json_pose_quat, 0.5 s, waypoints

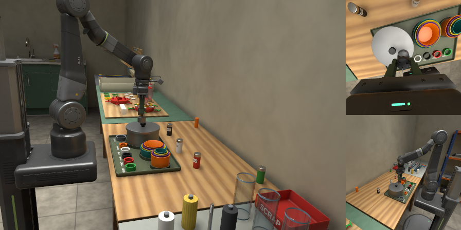R 390 70 194, 0 0 -100, -15 -99 0, 35. Base. Camera 142 -1135 533, 31 91 -28, 95 -30 6
{"arm": {"position": [0.390, 0.070, 0.194], "rotation": [0.002, 0.997, -0.077, 0.001], "gripper": 0.035}, "base": [0.000, 0.000, 0.000]}

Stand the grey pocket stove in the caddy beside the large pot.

{"arm": {"position": [0.315, 0.157, 0.176], "rotation": [0.001, 0.996, -0.089, 0.000], "gripper": 0.025}}
